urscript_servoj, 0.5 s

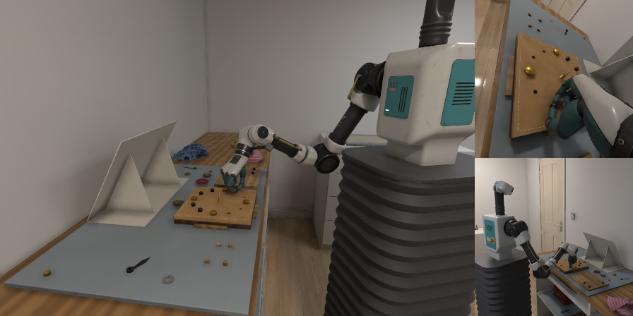R joints 12 20 107 41 -85 -29, 473 -254 44, 0 0 -100, 77 64 0, 3, tips 18 33 106, 18 58 108, 7 45 63, -10 43 56, -22 42 51. Torso joints 391. Base. Camera 635 620 434, -18 -94 -28, -98 19 0
servoj([0.2124, 0.3433, 1.8714, 0.7160, -1.4908, -0.5131])
rq_move(246)
set_thumb([0.018, 0.033, 0.106])
set_index([0.018, 0.058, 0.108])
set_middle([0.007, 0.045, 0.063])
set_ring([-0.010, 0.043, 0.056])
set_little([-0.022, 0.042, 0.051])
set_torso([0.391])
set_base([0.000, 0.000, 0.0000])

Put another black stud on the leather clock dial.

servoj([0.2077, 0.3379, 1.8588, 0.7111, -1.4777, -0.5241])
rq_move(242)
set_thumb([0.018, 0.031, 0.106])
set_index([0.018, 0.060, 0.108])
set_middle([0.007, 0.044, 0.063])
set_ring([-0.010, 0.042, 0.056])
set_little([-0.021, 0.041, 0.051])
set_base([0.000, 0.000, -0.0001])
